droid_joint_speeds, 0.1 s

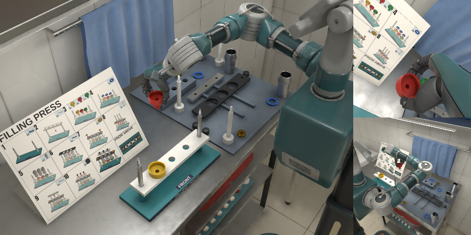R joints 96 11 -82 102 60 -98 88, 512 117 223, 0 -1 -100, 100 -2 0, 45, tips 15 15 124, 24 75 125, 6 75 126, -10 42 56, -22 42 51. Torso joints 635. Base. Camera -165 815 1036, 48 -56 -68, -77 -64 -1

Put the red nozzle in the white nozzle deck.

[0.18, -0.42, -0.33, 0.16, 0.17, 0.00, 0.69, 0.69, 0.000, 0.000, 0.000, 0.000, 0.000, 0.000, 0.000, 0.000, 0.000, 0.000, 0.000, 0.000, 0.000, 0.000, 0.000, 0.007, 0.000, 0.000, 0.00]
